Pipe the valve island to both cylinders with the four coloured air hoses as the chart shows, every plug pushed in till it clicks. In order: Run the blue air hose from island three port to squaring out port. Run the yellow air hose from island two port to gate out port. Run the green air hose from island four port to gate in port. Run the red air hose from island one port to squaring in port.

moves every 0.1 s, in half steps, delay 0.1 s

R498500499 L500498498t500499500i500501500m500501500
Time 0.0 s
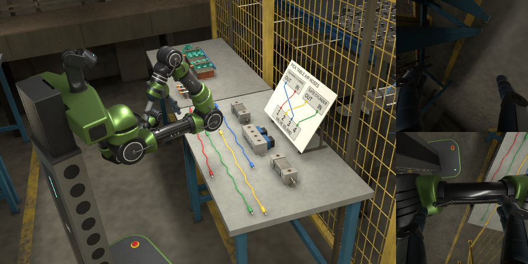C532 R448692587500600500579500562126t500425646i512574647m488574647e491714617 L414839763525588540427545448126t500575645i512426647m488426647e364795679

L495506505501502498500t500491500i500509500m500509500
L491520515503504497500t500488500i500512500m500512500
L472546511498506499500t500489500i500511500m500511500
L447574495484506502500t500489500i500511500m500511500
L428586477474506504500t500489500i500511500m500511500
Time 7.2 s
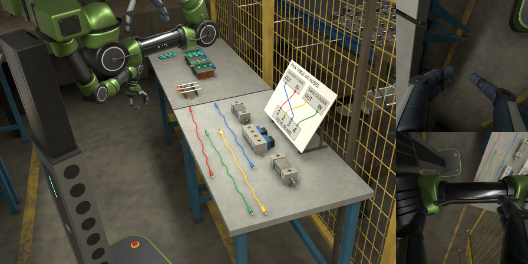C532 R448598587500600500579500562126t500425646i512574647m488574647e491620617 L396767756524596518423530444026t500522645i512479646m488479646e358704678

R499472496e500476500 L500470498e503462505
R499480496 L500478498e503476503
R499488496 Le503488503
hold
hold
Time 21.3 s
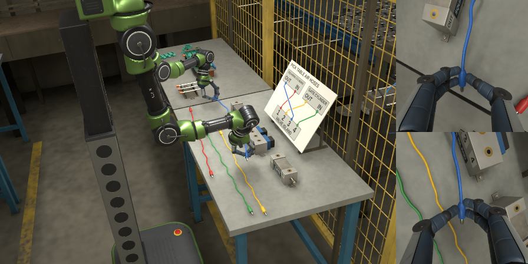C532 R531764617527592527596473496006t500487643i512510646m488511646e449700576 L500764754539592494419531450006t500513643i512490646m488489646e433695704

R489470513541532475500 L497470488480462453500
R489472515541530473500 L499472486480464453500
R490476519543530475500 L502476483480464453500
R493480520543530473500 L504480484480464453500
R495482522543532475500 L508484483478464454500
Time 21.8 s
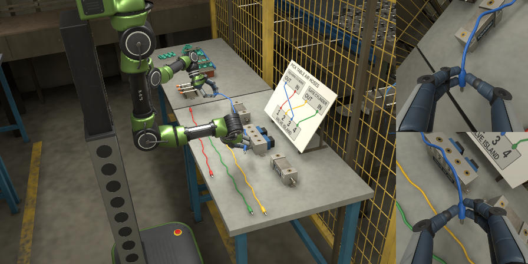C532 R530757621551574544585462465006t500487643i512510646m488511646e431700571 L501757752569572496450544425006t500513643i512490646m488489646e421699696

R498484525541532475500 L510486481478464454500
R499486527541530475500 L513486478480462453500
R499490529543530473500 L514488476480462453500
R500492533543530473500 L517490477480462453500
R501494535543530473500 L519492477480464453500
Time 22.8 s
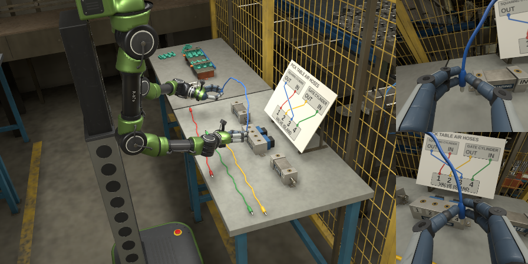C532 R532751635590518539542478412006t500487643i512510646m488511646e420698563 L509751744594516531526524407006t500513643i512490646m488489646e409701678

R513504536527520485500 L529504476486476470500
R524508547520514489500 L543508475491482480500
R537510559513510493500 L559510473495490487500
R545510557 L564510478499496494500
R544510545 L559510487
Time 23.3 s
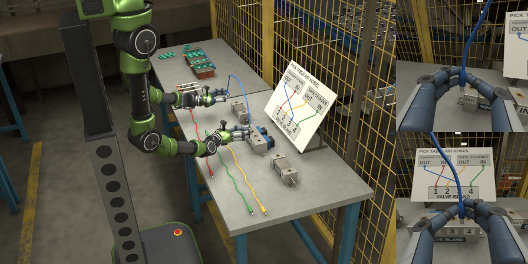C532 R535752643596500527527492404006t500487643i512510646m488511646e434700568 L517752739588500547547507412006t500513643i512490646m488489646e410701680

R534508527 L542508494
R522504513 L526504498
R509500504
R502498501
L500498498
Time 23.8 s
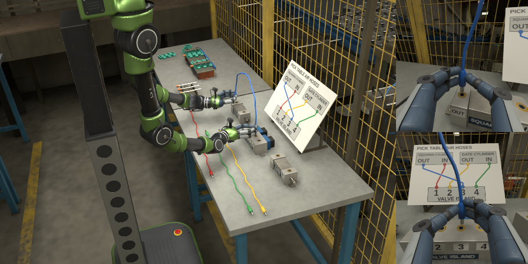C532 R544754652597499526526493404006t500487643i512510646m488511646e442701575 L528754738588498548548506412006t500513643i512490646m488489646e416700685

hold
hold
hold
hold
hold
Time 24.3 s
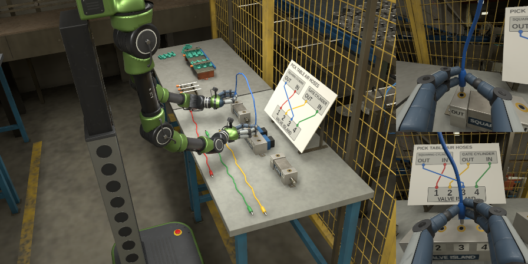C532 R544754652597499526526493404006t500487643i512510646m488511646e442701576 L528754738588498547547506412006t500513643i512490646m488489646e417700685

R498504500 L500504500
R499510502 L505510503
R499514504 L505514503
R500514502 L502514501
R500512500 L500512500
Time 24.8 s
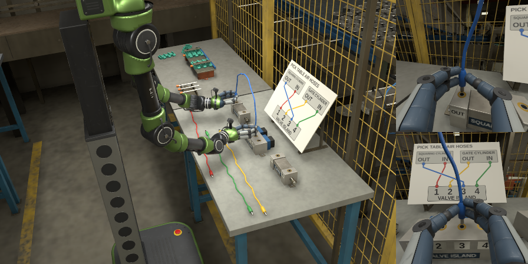C532 R544755652597499526526493404006t500487643i512510646m488511646e443701577 L528755738588498547547506412006t500513643i512490646m488489646e419700686

R498510499 L500508498
R498508499 L498508499
R498508499 L497508497
R498510499 L498508499
R500510498 L498508499
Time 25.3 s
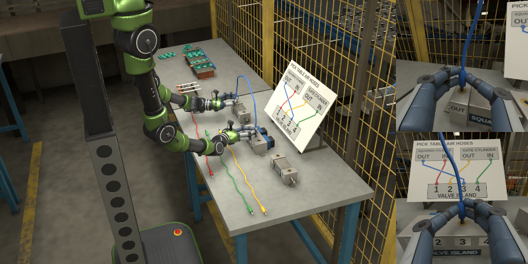C532 R544758652597499526526493404006t500487643i512510646m488511647e445700578 L529758738588498547547506412006t500513643i512490646m488489646e421700688

L500508498
hold
R498504499
hold
L498504499
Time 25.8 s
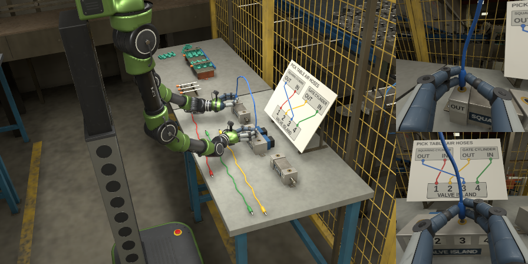C532 R544759652597499526526493404006t500487643i512510646m488511647e446700579 L529759738588498547547506412006t500513643i512490646m488489646e422699689

hold
hold
hold
R498512499 L500512498
R498520499 L500520500
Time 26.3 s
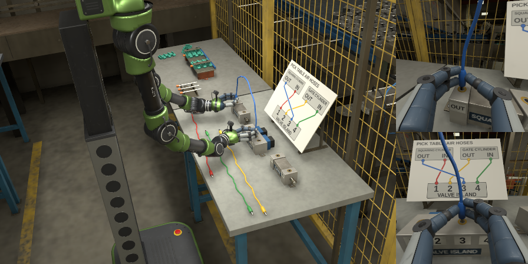C532 R544759652597499526526493404006t500487643i512510646m488511647e446700579 L529759738588498547547506412006t500513643i512490646m488489646e422700689

R500526498 L500526500
R500526500 L500526500
R500526498 L500526498
R498526499 L500526498
L500522500
